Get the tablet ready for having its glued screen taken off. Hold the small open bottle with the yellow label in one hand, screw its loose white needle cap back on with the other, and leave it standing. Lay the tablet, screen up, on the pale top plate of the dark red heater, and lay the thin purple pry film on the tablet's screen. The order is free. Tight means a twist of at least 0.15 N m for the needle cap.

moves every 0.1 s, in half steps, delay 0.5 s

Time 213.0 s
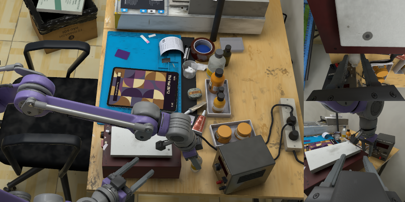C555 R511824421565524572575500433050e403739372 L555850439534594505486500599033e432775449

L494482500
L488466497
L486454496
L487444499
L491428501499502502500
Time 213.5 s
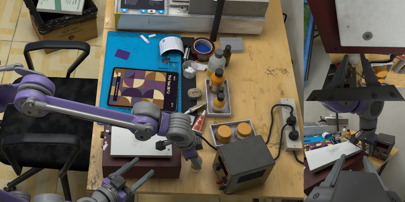C555 R511824421565524572575500433050e403739372 L555850439534594505486500599033e432775449

R501500503 L495414502499504502500
R508500516 L490408509498504499500
R516498535 L477414519
R523498553 L457436536
R529498560 L440460551
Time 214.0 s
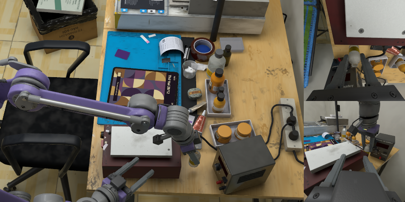C555 R511824421565524572575500433050e403739372 L552836438534594505487500599033e429768449

R530498564 L431482558502498501500
R530498564 L429496557502496501500
R530498562 L440500540
R529496560 L454500518499498502500
R524498551 L464500492
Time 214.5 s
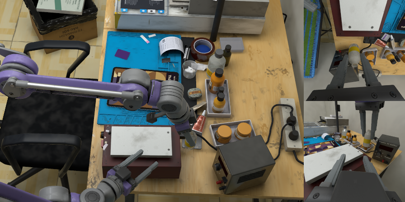C555 R516824431565524572575500433050e405741376 L544817445534594503489501599033e419752453

R517498537 L469502476
R510500517 L472500469
R502500505 L477500473
L486500486
hold
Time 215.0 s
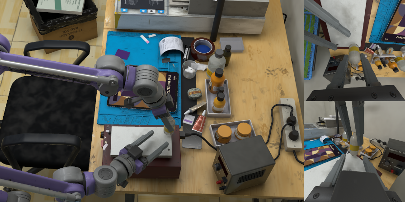C555 R524823448564524573575500433050e409745382 L529817453534594504486501599033e405739456

hold
R500500500498500499492
hold
R500498500500500500492
hold
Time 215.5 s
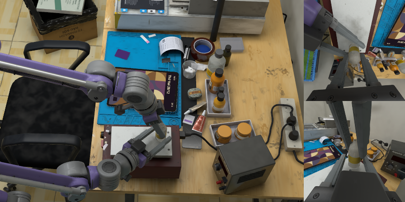C555 R525823450565524572575500433050e409746383 L524817448534594504486500599033e401736455

hold
R500500500500500500492
hold
hold
R500502500500500500492
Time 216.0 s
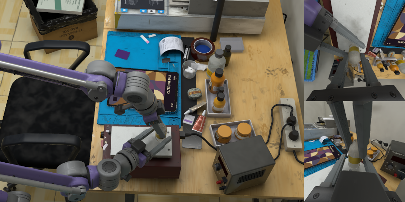C555 R525823450565524572575500433043e409746383 L524817448534594504486500599033e401736455

hold
L501498498
hold
R500500500500500500492
hold
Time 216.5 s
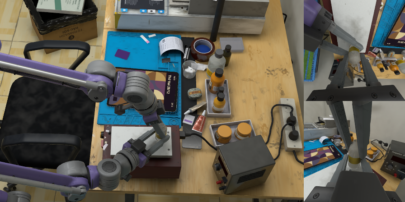C555 R525823450565524572574500433033e409746383 L524817448534594504486500599033e402736455

hold
L500500500500500500513
hold
hold
hold
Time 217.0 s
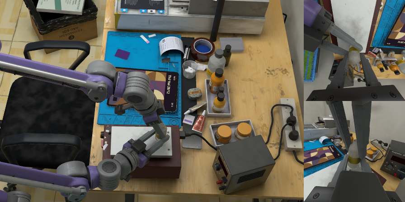C555 R525823450565524572574500433032e409746383 L524817448534594505486500599033e402736455

hold
hold
L496488500
L490468498
L482448497
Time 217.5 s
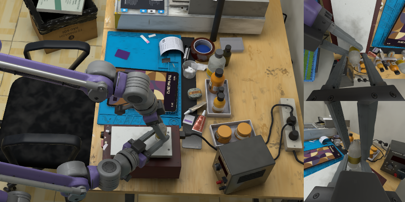C555 R525823450565524572574500433032e409746383 L524817448534594505486500599046e402736455

L477438497
L473452508497490501500
L469488528494472504500
L459520552487450510500
L448538574483432515500
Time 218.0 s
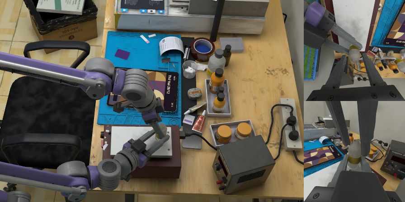C555 R525823450565524572574500433032e409746383 L522810448534594504486500599046e399734455

L443548580480424516492
L447552571483426515500
L458554554486436514492
R500500500 L471552540489448511496
L471560538491448511500
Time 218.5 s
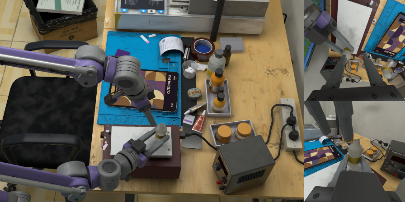C555 R525823450565524572574500433032e409746383 L512809458526596507454506588046e393731458

L466576546489434515500
L465586548489432515500
L471586540493442512500
L479574526494460508500
L488556512498480506500
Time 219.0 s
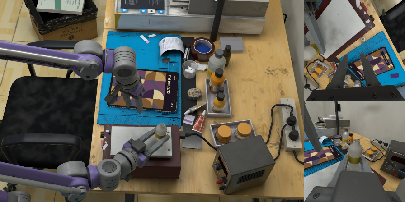C555 R525823450565524572574500433032e409746383 L501824472511599504412508547034e395732461

L497536503
hold
hold
hold
hold
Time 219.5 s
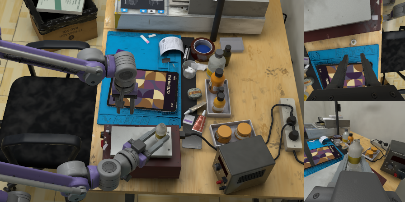C555 R525823450565524572574500433032e409746383 L494844481500600500400500503034e403737465

L501514487
L501530472
L501540466
L502542468
L500536478
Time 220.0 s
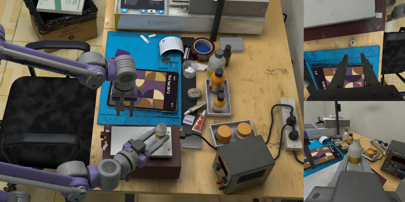C555 R525823450565524572574500433032e409746383 L494846481500600500400500503034e404738465

L500528489
L500524496
L500522500
L500512500
hold
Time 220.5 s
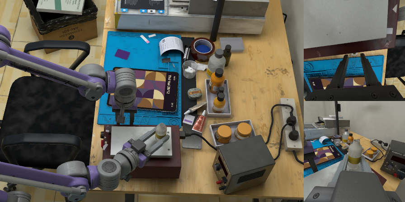C555 R525823450565524572574500433032e409746383 L494856474500600500400500504034e408741463

hold
L500500500500500500492
hold
L500500500500500500492
L500500500500500500492
